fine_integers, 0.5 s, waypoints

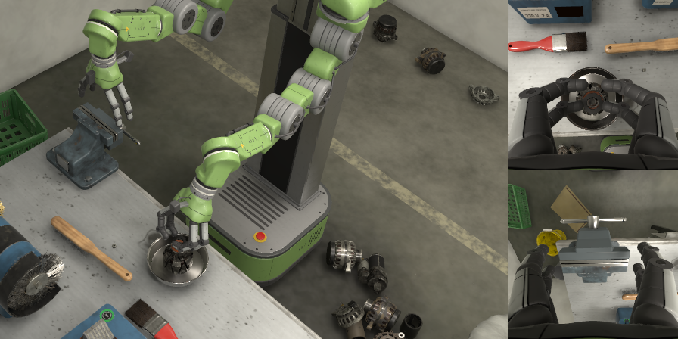R 624 -121 164, 0 0 -100, 0 100 0, 126, tips 18 -74 147, 18 74 147, -18 74 147, -18 -74 147. L 778 299 114, 51 -2 -86, -5 -100 0, 16, tips 18 17 128, 18 -15 127, -18 -21 130, -18 21 129. Camera 1573 1039 1596, -55 -38 -74, -67 74 12
62385,-12139,16360,-2,-31398,15,12610,1842,-7382,14668,1842,7363,14674,-1842,7363,14674,-1842,-7363,14674,77773,29864,11393,30203,-789,8207,1595,1842,1716,12849,1842,-1479,12744,-1842,-2123,12974,-1842,2144,12946

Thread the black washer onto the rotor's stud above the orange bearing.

62387,-12121,16361,-2,-31398,16,12610,1842,-7381,14668,1842,7362,14674,-1842,7362,14674,-1842,-7362,14674,77807,29893,9980,30204,-788,8198,1600,1842,1771,12874,1842,-1524,12753,-1842,-1466,12720,-1842,1496,12703
